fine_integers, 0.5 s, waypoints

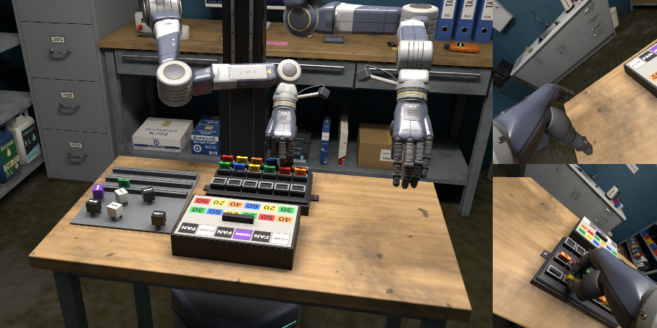R 335 202 952, 5 2 -100, 100 2 5, 2, tips 16 38 123, 24 55 125, 6 55 125, -10 43 56, -22 41 51. L 547 455 1071, 0 -1 -100, -100 -1 0, 96, tips 15 12 123, 21 -106 124, 4 -106 125, -13 -107 122, -28 -104 102. Base. Camera 1526 317 1566, -87 -16 -46, -19 98 0
33490,20181,95171,21761,22316,736,235,1591,3780,12284,2426,5525,12541,614,5506,12463,-983,4324,5623,-2181,4129,5069,54695,45462,107085,22316,-22005,45,9600,1507,1200,12308,2109,-10568,12423,401,-10622,12529,-1253,-10689,12155,-2814,-10439,10221,0,0,0

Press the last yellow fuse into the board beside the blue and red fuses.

33619,19828,97237,21798,22306,471,2386,1563,2310,12317,2408,6907,12513,617,6968,12460,-983,4124,5923,-2181,4129,5369,54803,45531,107081,22317,-22000,33,9600,1507,1200,12308,2109,-10568,12423,401,-10622,12529,-1253,-10689,12155,-2814,-10439,10221,-3,1,-1
